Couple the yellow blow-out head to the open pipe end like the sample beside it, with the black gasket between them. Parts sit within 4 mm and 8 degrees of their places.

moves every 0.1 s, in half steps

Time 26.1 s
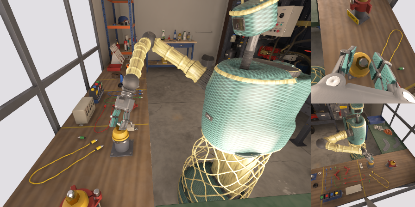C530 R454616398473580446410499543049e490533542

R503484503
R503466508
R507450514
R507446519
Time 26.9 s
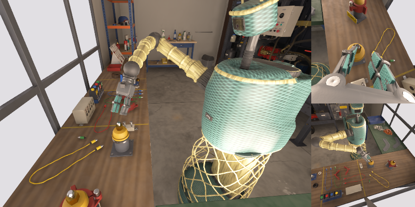C530 R454604416474580446409499542044e501536558

R487504605503494497500
R487506605504492498500
R485510606503490500500
R485512606503490500500
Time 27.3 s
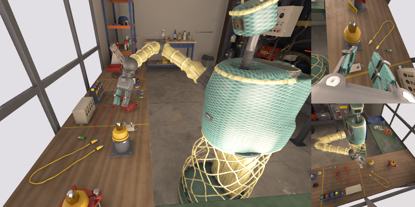C530 R451605439478581446407499536044e512550577

R484516608504492498500
R485516606504492498500
R485516606504490498500
R485516606504490498500
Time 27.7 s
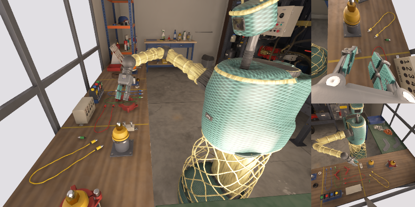C530 R448609462482582446405499530044e525565591

R484518605504492498500
R484520605506492500500
R487520605506490500500
R485520606504490498500
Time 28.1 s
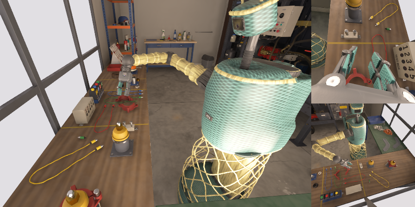C530 R445613485486583446403499523044e536578599

R484520605504492498500
R484522605506492500500
R484522605507492498500
R484522605505492497500
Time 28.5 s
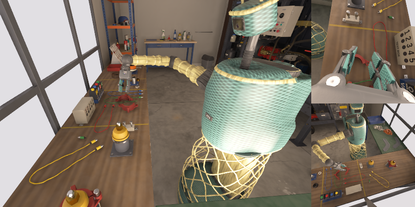C530 R442618507491585448401500517044e545589603

R484524605504490498500
R484526605506490500500
R485526603506492500500
R484528602504494498500
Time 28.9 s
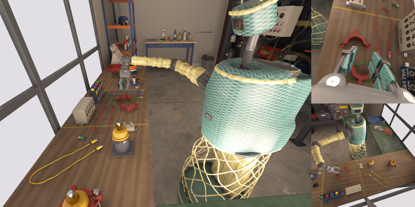C530 R439624530495586448400500510044e550596605

R484530602503496500500
R485532598504496501500
R488532582
R491532563
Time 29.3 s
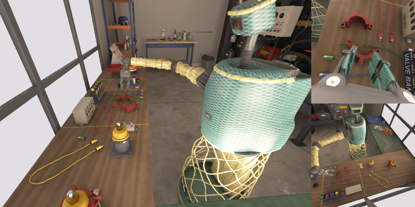C530 R436631550496586449400500507044e553600606

R494526537503500500500
R498518514
R501506498
hold
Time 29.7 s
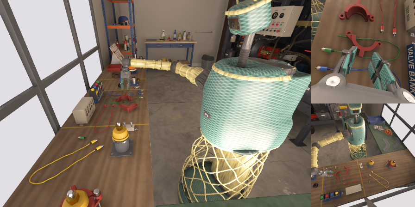C530 R435635555496586449400500507044e554601606

hold
hold
R503496490
hold
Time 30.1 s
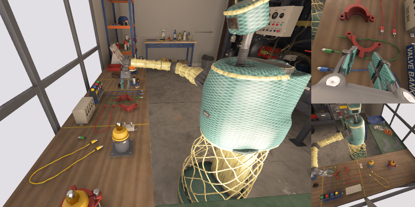C530 R435635555496586450400500507044e554601606

R502498494
R502498491
R502500491
hold
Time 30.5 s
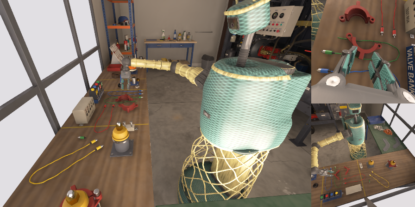C530 R435634553496586450400500508044e554601606

hold
hold
R500518503e502494501
R500538503
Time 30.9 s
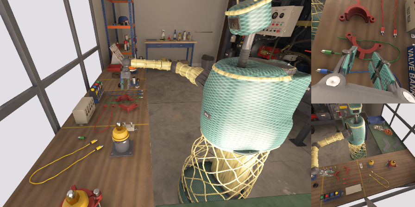C530 R435636553496586450400500508044e554600606

R500556503
R502562504
R502558504
R502546501
